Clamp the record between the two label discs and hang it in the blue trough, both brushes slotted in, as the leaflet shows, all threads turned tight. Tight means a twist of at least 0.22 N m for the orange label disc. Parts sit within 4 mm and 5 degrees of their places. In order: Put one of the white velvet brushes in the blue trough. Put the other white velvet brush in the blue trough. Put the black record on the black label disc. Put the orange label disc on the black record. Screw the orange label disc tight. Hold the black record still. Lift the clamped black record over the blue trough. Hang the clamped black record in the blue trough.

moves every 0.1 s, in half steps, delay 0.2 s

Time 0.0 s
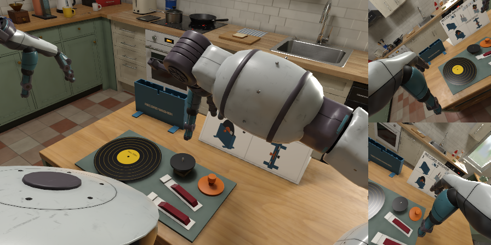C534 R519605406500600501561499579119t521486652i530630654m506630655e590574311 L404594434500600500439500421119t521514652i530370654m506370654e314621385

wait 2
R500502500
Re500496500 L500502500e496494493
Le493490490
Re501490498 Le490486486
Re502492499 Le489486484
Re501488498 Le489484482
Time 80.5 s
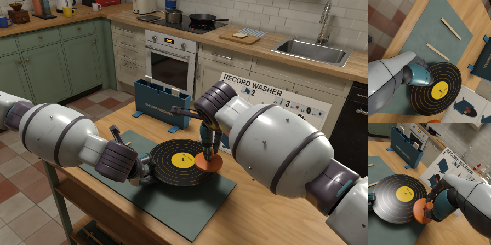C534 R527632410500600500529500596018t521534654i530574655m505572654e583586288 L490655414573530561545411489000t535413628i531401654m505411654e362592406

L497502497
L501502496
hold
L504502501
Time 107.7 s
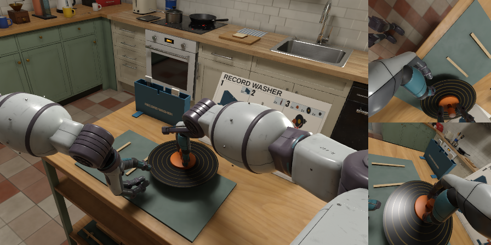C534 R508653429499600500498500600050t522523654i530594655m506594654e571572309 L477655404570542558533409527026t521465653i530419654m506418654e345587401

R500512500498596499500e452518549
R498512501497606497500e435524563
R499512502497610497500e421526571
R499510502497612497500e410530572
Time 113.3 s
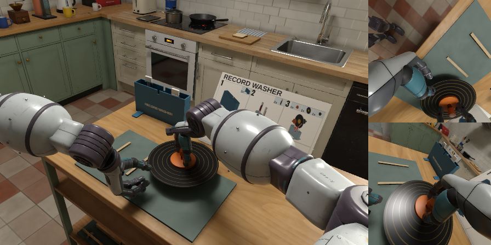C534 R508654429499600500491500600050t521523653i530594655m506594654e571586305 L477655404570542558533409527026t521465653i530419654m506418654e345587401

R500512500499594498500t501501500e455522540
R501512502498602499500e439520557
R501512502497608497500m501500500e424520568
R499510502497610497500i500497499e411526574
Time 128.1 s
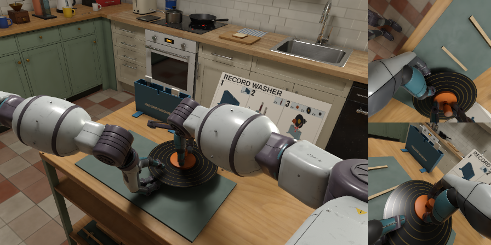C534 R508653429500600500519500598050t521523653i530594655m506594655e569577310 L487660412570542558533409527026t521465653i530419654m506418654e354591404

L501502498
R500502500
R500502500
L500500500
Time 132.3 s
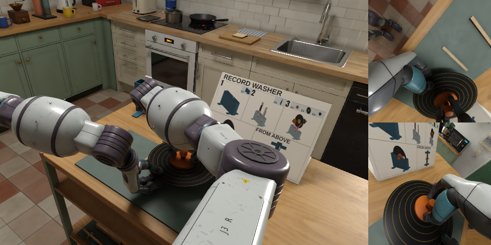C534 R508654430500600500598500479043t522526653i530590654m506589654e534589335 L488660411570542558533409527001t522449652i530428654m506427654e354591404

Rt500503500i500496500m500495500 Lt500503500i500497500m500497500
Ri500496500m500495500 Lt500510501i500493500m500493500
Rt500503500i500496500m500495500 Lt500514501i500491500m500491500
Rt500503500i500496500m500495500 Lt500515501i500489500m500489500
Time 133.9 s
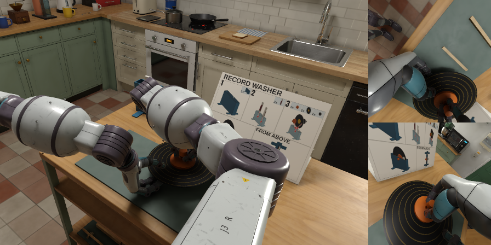C534 R508654430500600500598500479014t521537653i530573655m506568655e534588335 L487660411570542558533409527034t521470653i530415654m506415654e354591404

Rt502521493i499484494m501491496
hold
hold
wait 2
R500498500
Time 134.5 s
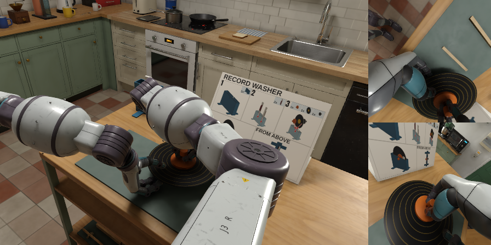C534 R508654430500600500598500479009t521540652i530572654m506567654e533588335 L487661411570542558533409527034t521470653i530415654m506415654e354591404

R500496500
Rt502522493i499484494
hold
Rt503523493i499483494
Rt503524492i499482493m500491496 L499502498
L485502485
L469500472
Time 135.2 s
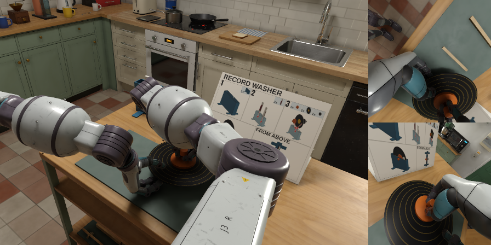C534 R508653430500600500598500479009t521540653i530572654m506567654e533588335 L487661411570542558533409527034t521470653i530415654m506415654e354591404

L458490464
R498496499 L456478465
R499478498e506472505 L462454469
R500454500e512448505 L468430476500498500500
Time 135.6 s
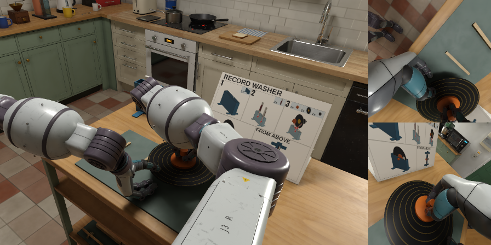C534 R508653430500600500598500479008t521540652i530572654m505566654e533588335 L481659406570542558533409527034t521470653i530415654m506415654e348590401

R503426503503500503500t503526491i499481493e516436504 L473416493495484497500
R500414506507502508500t503529489i499479491m501491495e521426500 L474422512490468495500
R501424518518504518500t504530488e533442491 L478440533485452492500
R500448529529508527500t504530489e544480479 L485460548482440489500
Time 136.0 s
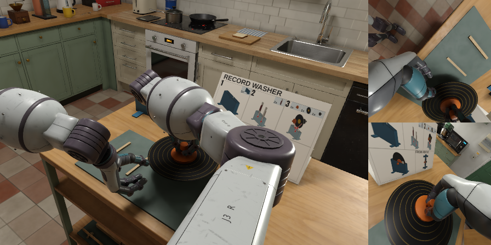C534 R508643430499600502598501479008t521540652i530571654m505566654e537576336 L474645403566543562529410531034t521469653i530415654m506415654e342583400

R501472539538510537500e555516465 L488468560482428487500
R501478548544510544500e561534457 L487464564481422485500
R499480554552512550500e560556449 L485460563482418482500
R496480557557514554500e554582443 L484458559484414482500
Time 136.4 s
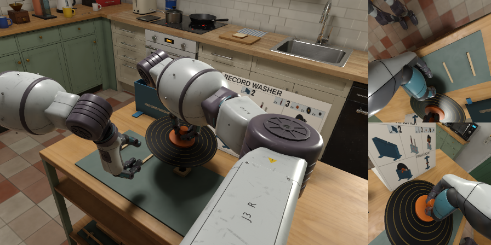C534 R507633438480595523594526476007t521541652i530571654m505566654e547576330 L469637413538547579503413550034t522470653i530415654m506415654e345581402

R494480558560514556500e547592440 L486456554486412479500
R494482560559514554500e537592441 L490456553489412478500
R496486557556514550500e522590448 L494458550491412478500
R495486554551512548500e510586455 L495454549493412477500
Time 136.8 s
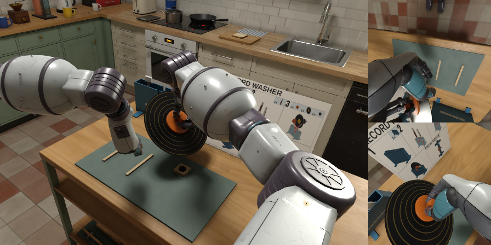C534 R505628452453566558575565486007t521541652i530571654m505565653e555592319 L464628426494555583460422549034t522470653i530415654m506415654e351581405

R494488545545510541500 L501452548495412476500
R493494540540510536500 L505454544497412476500e542494517
R493492533536508529500 L511452545499412475500e544490516
R494494529530506525500 L511452547501412475500
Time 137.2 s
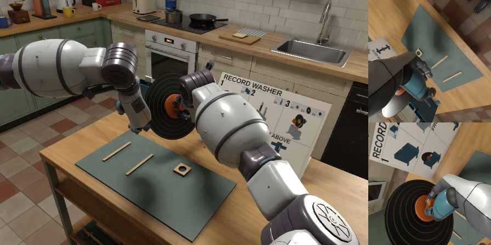C534 R503624463444528578551586506007t521541652i530571654m505565653e555608313 L462619435456564563426434515034t522470653i530415654m506415654e359580408

R496494522523506521500 L518452547505414474500
R496498516517504516500t503529489i499479491m501492497 L521450550509414472500
R498500509511504509500 L526448553511416472500
L527448557513416471500e548476513
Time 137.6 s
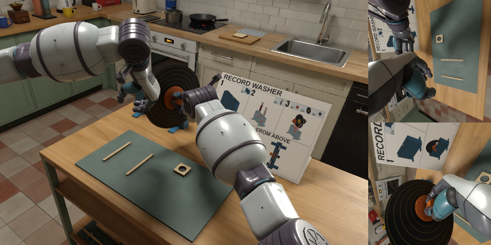C534 R502622469445504583538590520007t521541652i530571654m505565653e552616311 L464610443439574529421449465034t522470653i530415654m506415654e369579411

L530448560515416473500e541450513
L529446564517416472500e539434512
L530444568521418471500e536432510
L529444573523418471500e538436508
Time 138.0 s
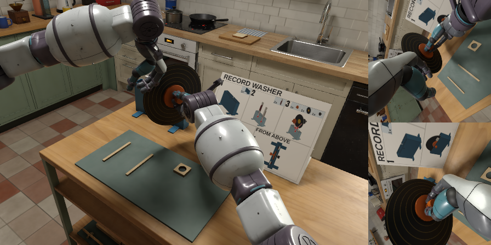C534 R502622470446500584536591523007t521540652i530571654m505565654e551617310 L470599454447585498449467420034t522470653i530415654m506416654e378571413

L529442577524420468500e543444506
L527438580527420469500e549460503
R500498500 L524442576527426471500e551476502
L522448571528434473500e551484502
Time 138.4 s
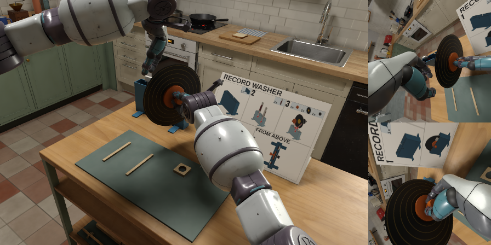C534 R502621470446500584536591523007t521540652i530571654m505565654e551617310 L477588469472595486499485401034t522470653i530415654m506415654e387559415

L524452560526442476500e548486501
L529462544524450481500
L548490507515466487500e551488498
L567512474508484493500e543476498
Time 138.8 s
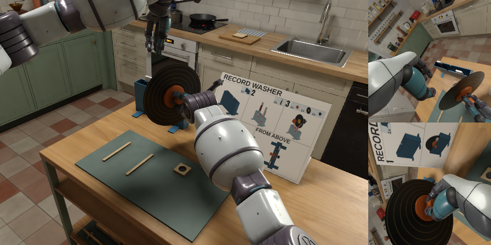C534 R502621470446500584536591523007t521540652i530571654m505565654e551617310 L483577483495600495544497410034t522469653i530415654m506415654e399556415

L567520460506494498500e532468497
L552518462e524472495
L527508478e512482497
hold
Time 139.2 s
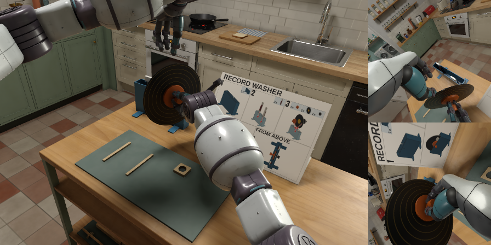C534 R502622470446500584535591523007t521540652i530571654m505565654e551618310 L495579479500600500554500416034t522469653i530415654m506415654e406551414

hold
L498500501
hold
hold
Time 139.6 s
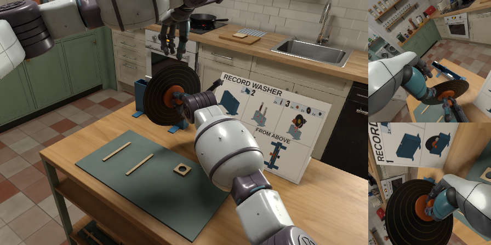C534 R502622470446500584536591523007t521540652i530571654m505565654e551618310 L497580477500600500554500416034t522469653i530415654m506415654e406550414

hold
hold
L500498500
L500496500
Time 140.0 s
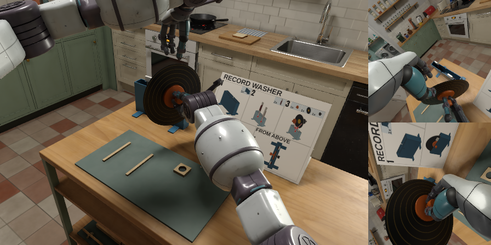C534 R502621470446500584536591523007t521541652i530571654m505565654e551618310 L498580477500600500554500416034t522469653i530415654m506415654e407550414

hold
hold
hold
hold
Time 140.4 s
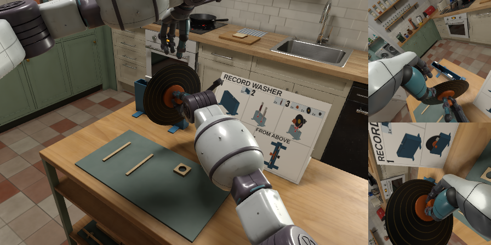C534 R502621470446500584536591523007t521541652i530571654m505565654e551618310 L498579477500600500554500416034t522469653i530415654m506415654e407550414

L498518501498502499500t500497500i500503500m500503500e489496499
L498536501495504497500t500495500i500504500m500504500e481496499
L496544499493506496500i500505500m500505500e480504502
L496546499t500496500i500505500m500505500
L496544499497502497500t500497500i500505500m500505500
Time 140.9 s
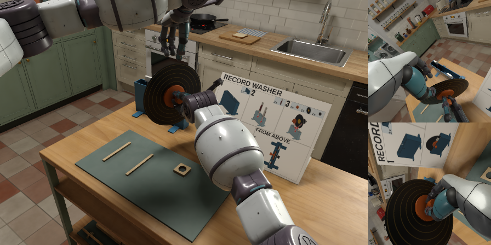C534 R502621470446500584536591523007t521541652i530571654m505565654e551618310 L497584477501600498553498415027t522466653i530418654m506418654e404549414

L500542500498502499500t500497500i500505500m500505500
L500538500t500496500i500505500m500505500
L499534498i500505500m500505500
L499520498t499496500i500505500m500505500
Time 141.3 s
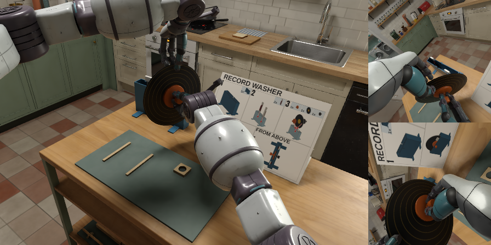C534 R502621470446500584536591523007t521541652i530571654m505565654e551618310 L497593477502600495551495414017t522462653i530424655m506424654e403554415

Lt499496500i500505500m500505500
Lt500496500i500505500m500505500
Lt500496500i500505500m500505500
Lt500496500i500505500m500505500
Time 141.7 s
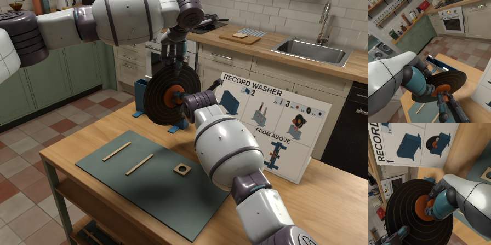C534 R502621470446500584536591523007t521541652i530571654m505565654e551618310 L497597477502600495551495414006t521458653i530430655m506431654e402556415

Lt500496500m500499500
Lt500495500i499501500
Lt501491497i499507497m500504498
Lt502482493i499515494m501509497
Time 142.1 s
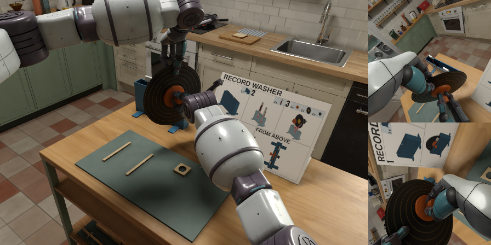C534 R502622470446500584535591523007t521541652i530571654m505565654e551618310 L497597477502600495551495414000t521454653i530434655m506433655e402556415

Lt503475488i499521490m501511495
Lt503475489i499519491
Lt503474490i499519492m500509496
Rt503522493i499484494m501495498 Lt503474489
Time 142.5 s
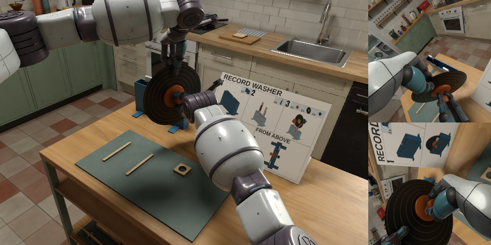C534 R502621470446500584536591523007t521541652i530571654m505565654e551618310 L497597477502600495551495414000t522452652i530436654m506435654e402556415

Rt501508498i500494498m500498499
Rt500499500i500501500m500500499
hold
R498500501m500500499
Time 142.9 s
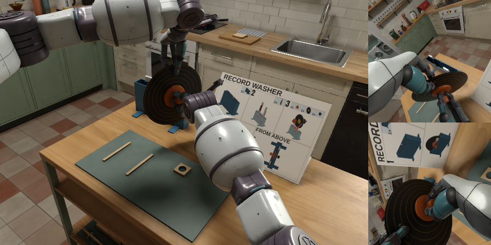C534 R502622470446500584536591523008t521540653i530571654m505566655e551618310 L497597477502600495551495414000t523453653i538438654m505436654e402556415

Rt500499500i500501501m500501500
Rt500497500i500503501m500503500
Rt500493500i499508500m500509499 Li490517491
Rt501490500i499514500m501511498
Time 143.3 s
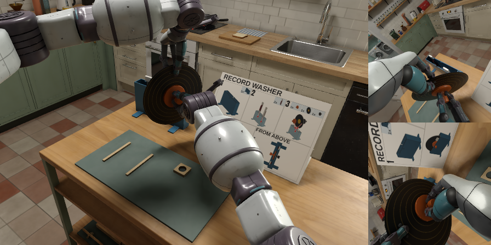C534 R502622470446500584535591523012t520538653i531573654m504569655e551618310 L497597477502600495551495414000t523453653i538438654m505436654e402556415

Rt501490501i499519500m501519499
Rt501490500i499521500m502518498 Lt503472489i491517492m501509495
Rt500495501i499516500m501514500
Rt500498500m500503501 Lt505471488i494517492m502511494
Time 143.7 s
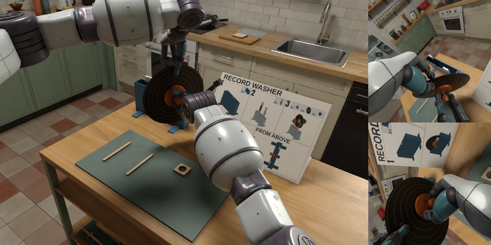C534 R502622470446500584536591523039t521528653i530589654m505585654e551618310 L497597477502600495551495414000t522454653i537440653m505435655e402556415

Rt500501500i500503500m500498502 Li501515493m501509495
Rt500502500i501494501m500496501
Rt501509499i501496500m500501500 Lm500508496
Rt501518497i500490500m500498499
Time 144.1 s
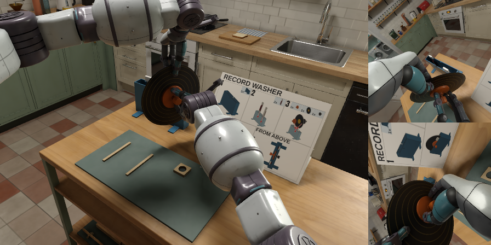C534 R502622470446500584535591523051t521525653i529600654m506592654e551618310 L497597477502600495551495414000t520453653i527437654m506437654e402556415

Rt502523494i500487498m500495498
Rt501514497
Rt499484503i501500501m500501501
Rt498478504i500505502
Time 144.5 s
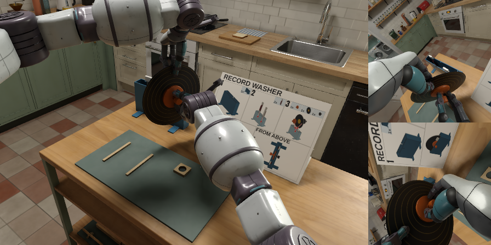C534 R502621470446500584535591523025t523542650i529587653m506588653e551618310 L497597477502600495551495414000t521453653i528437654m505437654e402556415

Rt498479503
R503498495t500494500
R511498482t500502500i500501500
R522500467e531502470
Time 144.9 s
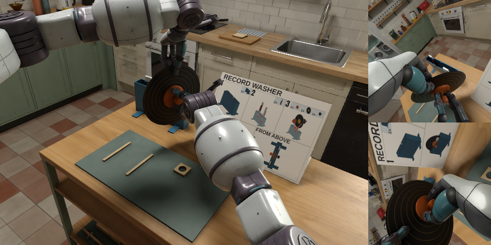C534 R502622470446500584536591523047t521522654i530590655m506590654e551618310 L497597477502600496551495414000t521453653i528437654m505437654e402556415

R530500454
R533498449e526522453 L501492498
R531498447e513538452 L500474500
R530494446e519532451 L498450501
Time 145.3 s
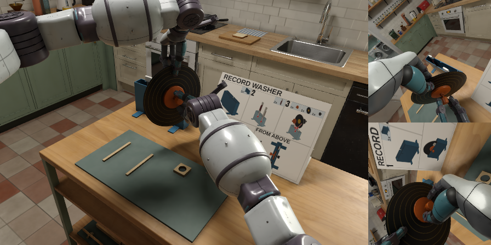C534 R507622463446500584536591523044t521525654i530590655m506590654e557620302 L497597477502600495551495414000t521453653i528437654m505437654e402556415

R531490441e533518447 L498422501e507460496
R533486434e539506441 L499402502500502500500e509450495
R534482430 L497402518500514500500e500452494
R533484428 L492422538500530500500e488464495
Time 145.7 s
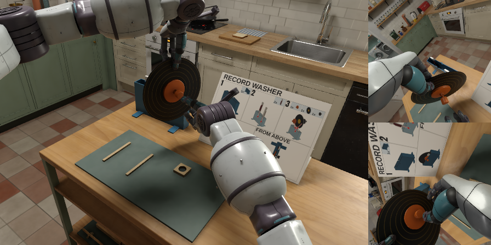C534 R513620451446500584536591523044t521526654i530590655m506590654e563625291 L497586477503600495551495414000t521453653i528437654m505437654e403548414

R525488441 L483452563502544499500e470482498
R517486458 L479476579504554499500t504472488e461496501
R507494479 L476494588504562499500e457508502
R502498493 L474496591504566499500e463512502
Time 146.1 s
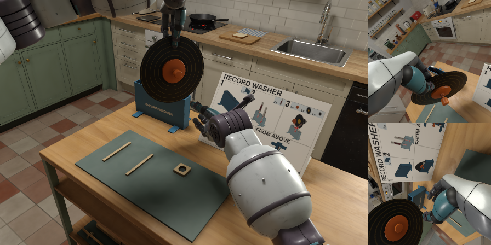C534 R520617437446500584536591523044t521526654i530590655m506590654e569625280 L495571486501600496529495404000t521453653i528437654m505437654e400543413

R501496502500498500500 L476490590505566496500e473510501
L477490586505562496500e488510501
L479494577505556496500e501510502
L481494570504550499500
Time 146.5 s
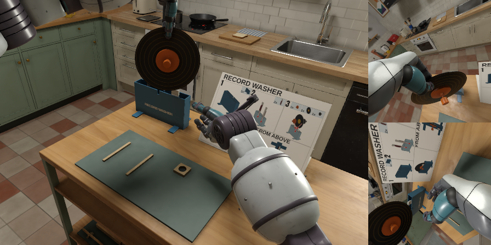C534 R520616436446500584536591523044t521526654i530590655m506590654e570624279 L490570504499600497484497401000t521453653i528436654m505437654e396545414

L484494559504542499500
L489500547503536497500
L492514531503524497500
L495522518502512499500
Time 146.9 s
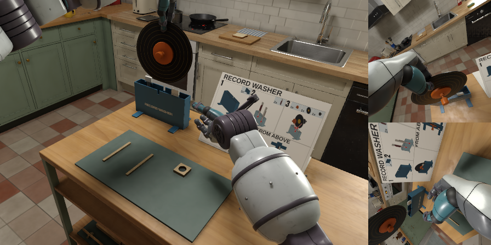C534 R520617436446500584536591523044t521526654i530590655m506590654e570624279 L487569518499600499452499412000t521453653i528436654m505437654e402546414

L497518505502504499500
L500504500
hold
hold
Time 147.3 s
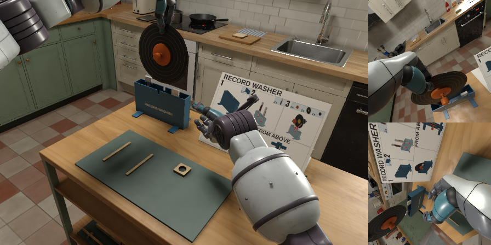C534 R520617436446500584535591523044t521526654i530590655m506590654e570624279 L486573521500600500444500417000t521453653i528436654m505436654e402548414

hold
hold
hold
hold
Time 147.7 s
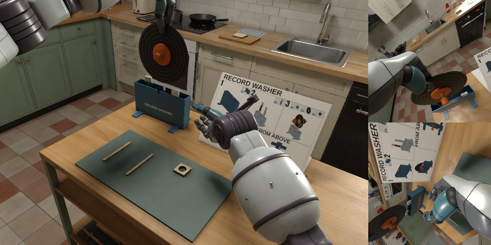C534 R520617436446500584535591523044t521526654i530590655m506590654e570624279 L486573521500600500444500417000t521453653i528436654m505436654e402548414

hold
hold
hold
L493504498501504496500
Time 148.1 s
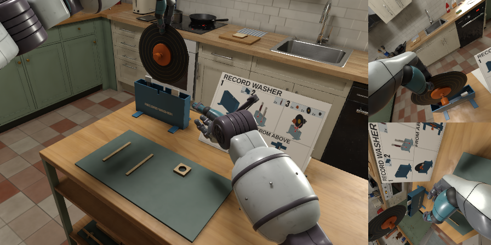C534 R520617436446500584535591523044t521526654i530590655m506590654e570624279 L486573521500600500444500417000t521453653i528436654m505436654e402548414

L485512498502506493500
L483526499502506493500
L489536499t503472489m501507497
L498546499
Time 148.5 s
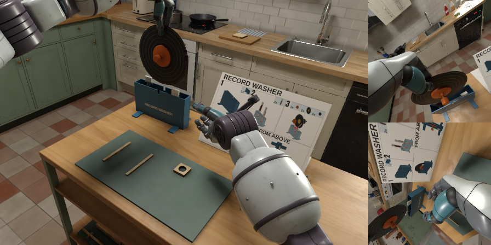C534 R520617436446500584535591523044t521526654i530590655m506590654e570624279 L484576521504600502442504419000t521453653i528436654m505437654e397551414

L501550498e484522503
L501550498e484520501
L499552498e485522500
L498554501
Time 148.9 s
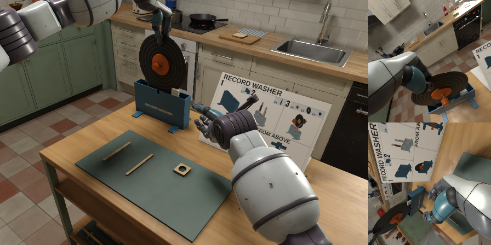C534 R520617436446500584535591523044t521526654i530590655m506590654e570625279 L484586521504600502441504419000t521452653i528436654m505436655e393556415

L498562499
L500566500
L502562499
L500552500
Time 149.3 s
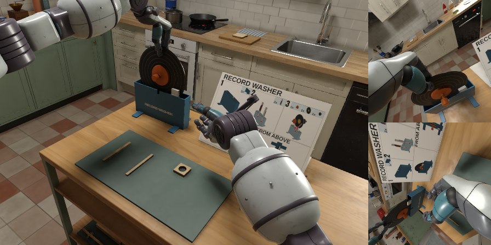C534 R520617436446500584536591523044t521526654i530590655m506590654e570625279 L483599521504600502442504419000t521452653i528436654m505436654e391563415

L498540499
L498518499
L499506498
hold
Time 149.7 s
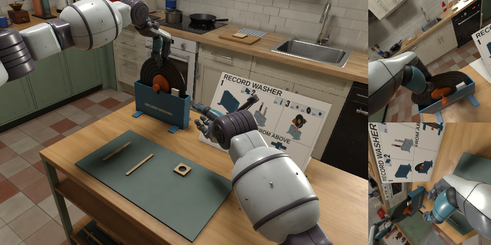C534 R520617436446500584535591523044t521526654i530590655m506590654e570624279 L483608521504600502442504419000t521452653i528436654m505436654e390567415

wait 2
L499500498
L499504498
L498508499502498501500
L499508498
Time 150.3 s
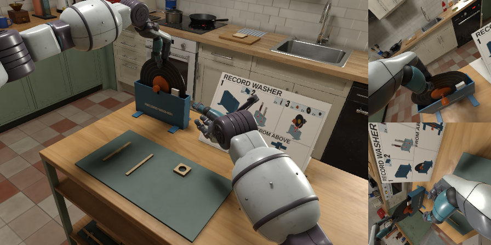C534 R520617436446500584535591523044t521526654i530590655m506590654e570624279 L484608521504600502442504419000t521452653i528436654m505436654e390567415

L499508498e496498499
L500508500e498498501
L500508500
L500510500
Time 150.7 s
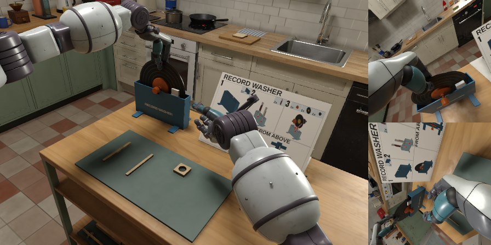C534 R520616436446500584535591523044t521526654i530590655m506590654e570624280 L483611521504600503442504418000t521452653i528436654m505436655e389568415

L500508500
L500508500
L499512498
L499508498
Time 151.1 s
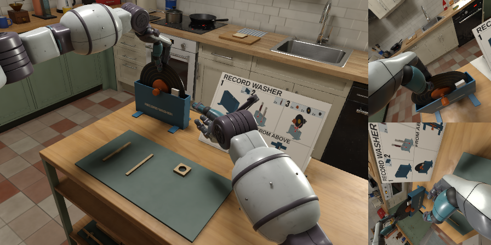C534 R520616436446500584536591523044t521526654i530590655m506590654e570625280 L483613521504600503442505418000t521452653i528436654m505436655e389569415

L499508498
L500510500
L500508500
L499498498
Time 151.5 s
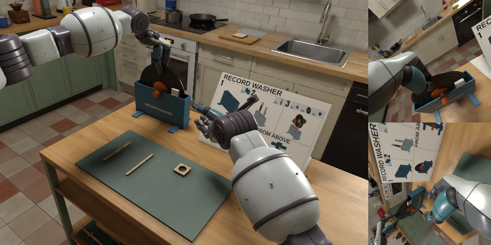C534 R520616436446500584535591523044t521526654i530590655m506590654e570625280 L483615521504600503442505418000t521452653i528436654m505436655e389570415

L500498500
Lt502473488m501508495
hold
hold
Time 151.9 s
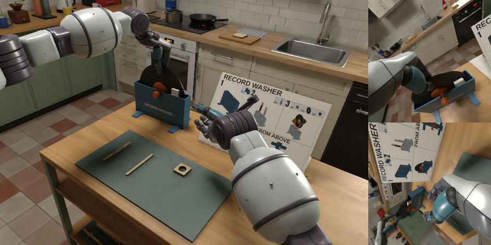C534 R520617436446500584535591523044t521526654i530590655m506590654e570625280 L483615521504600503442505418000t521452653i528436654m506436654e389570415

hold
L500500500t502478491i500513494m500507497
Lt500491497i500505498m500503499
Lt500501500i500499500m501500500
